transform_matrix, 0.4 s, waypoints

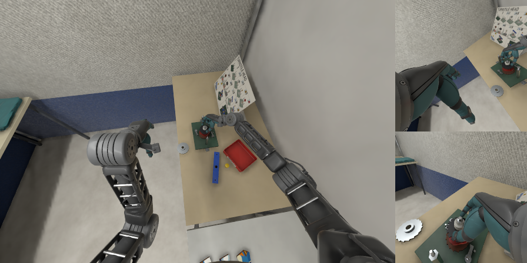R 623 -119 103, -15 45 -88, 95 33 0, 28, tips 15 17 124, 15 76 126, 7 44 74, -10 41 66. L 451 140 380, 0 0 -100, -100 0 0, 96, tips 15 12 123, 21 -106 124, 4 -106 125, -13 -107 122. Base. Head -9 63. Camera 222 -9 848, 45 -7 -89, -15 -99 0
right matrix: -0.288 0.945 -0.154 0.623 0.829 0.327 0.454 -0.119 0.479 0.003 -0.878 0.103; gripper: 0.028; thumb: 0.015 0.017 0.124; index: 0.015 0.076 0.126; middle: 0.007 0.044 0.074; ring: -0.010 0.041 0.066
left matrix: 0.000 -1.000 0.000 0.451 -1.000 0.000 0.000 0.140 0.000 0.000 -1.000 0.380; gripper: 0.096; thumb: 0.015 0.012 0.123; index: 0.021 -0.106 0.124; middle: 0.004 -0.106 0.125; ring: -0.013 -0.107 0.122
base: 0.000 0.000 0.000
head: -0.150 1.098

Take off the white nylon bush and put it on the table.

right matrix: -0.288 0.945 -0.153 0.623 0.830 0.326 0.453 -0.119 0.478 0.004 -0.878 0.104; gripper: 0.020; thumb: 0.015 0.022 0.124; index: 0.015 0.070 0.126
head: -0.150 1.097
